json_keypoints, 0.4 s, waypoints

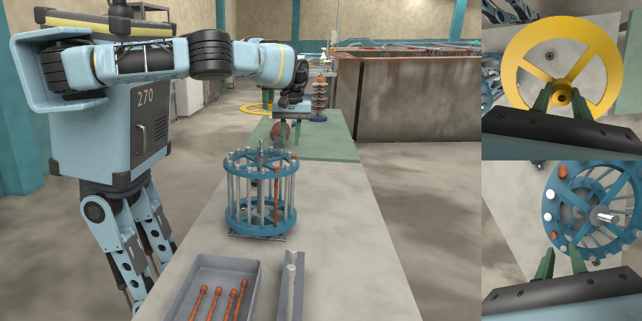R 504 44 276, 0 0 -100, -100 -2 0, 28. L 393 361 325, -1 0 -100, 33 95 0, 37. Base. Camera 560 -950 571, -20 92 -34, 98 20 -1
{"right": {"points": [503.4, 43.9, 396.1, 527.6, 44.6, 276.2, 479.6, 43.7, 276.1]}, "left": {"points": [394.8, 360.7, 445.4, 402.5, 387.9, 325.4, 384.0, 334.2, 325.5]}, "base": [0.0, 0.0, 0.000]}

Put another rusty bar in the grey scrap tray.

{"right": {"points": [518.2, 22.7, 361.7, 542.3, 23.4, 241.7, 494.3, 22.5, 241.7]}, "left": {"points": [394.8, 360.3, 446.7, 401.0, 383.3, 326.7, 385.4, 338.1, 326.7]}, "base": [0.0, -0.2, 0.000]}
